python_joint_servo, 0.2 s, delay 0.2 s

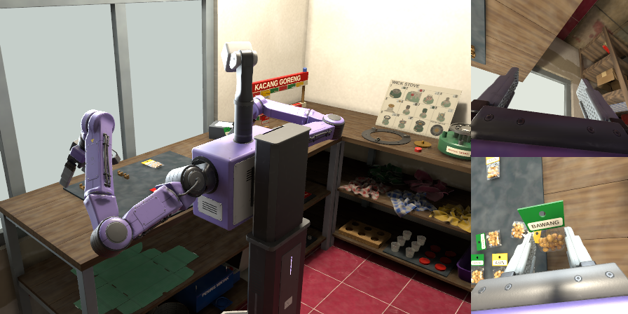R joints 89 108 102 130 73 74 0, 439 -394 918, 56 17 -81, 9 -99 -14, 47. L joints 155 106 72 132 -33 -150 104, 356 445 1031, 47 17 -87, -34 94 0, 94. Torso joints 613. Base. Camera -858 1111 1621, 60 -71 -37, -76 -65 1
right.servo_j([1.547, 1.891, 1.786, 2.277, 1.278, 1.289, -0.003])
right.gripper.move(0.047)
left.servo_j([2.698, 1.859, 1.258, 2.310, -0.583, -2.615, 1.815])
left.gripper.move(0.094)
torso.move(0.613)
base.move(0.000, 0.000, 0.000)

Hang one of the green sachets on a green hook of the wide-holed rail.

right.servo_j([1.635, 2.135, 1.597, 2.141, 1.451, 0.939, -0.299])
right.gripper.move(0.043)
